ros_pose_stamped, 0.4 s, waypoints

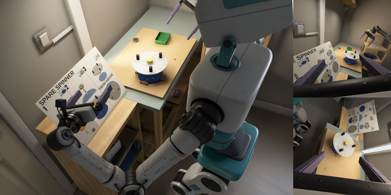R 417 -326 1114, 34 58 -74, 87 10 48, 128. L 466 279 1155, 37 -90 -22, -85 -43 30, 128. Base. Camera -69 655 1783, 40 -54 -74, -83 -55 -5
right_pose: {position: {x: 0.4166, y: -0.3264, z: 1.1137}, orientation: {x: -0.569, y: -0.739, z: -0.357, w: 0.043}}
right_gripper: {position: 0.1280}
left_pose: {position: {x: 0.4662, y: 0.2788, z: 1.1550}, orientation: {x: 0.709, y: -0.327, z: 0.459, w: 0.423}}
left_gripper: {position: 0.1280}
base: {forward: 0.0000, left: 0.0000, turn_left: 0.000}

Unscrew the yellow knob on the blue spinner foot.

right_pose: {position: {x: 0.4829, y: -0.1911, z: 1.0646}, orientation: {x: -0.606, y: -0.770, z: -0.154, w: 0.127}}
left_pose: {position: {x: 0.4663, y: 0.2788, z: 1.1550}, orientation: {x: 0.709, y: -0.327, z: 0.460, w: 0.422}}
